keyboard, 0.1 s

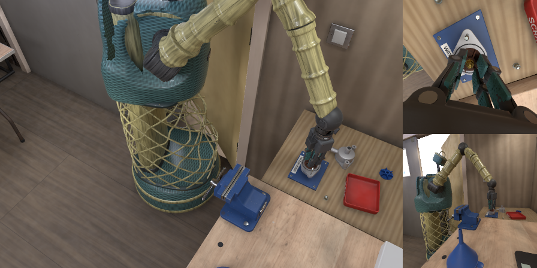R 421 1118 809, 0 100 0, 29 0 -96, 22. Base. Camera 1199, 0 77 64, 100 0 0

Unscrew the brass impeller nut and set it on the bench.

> x22
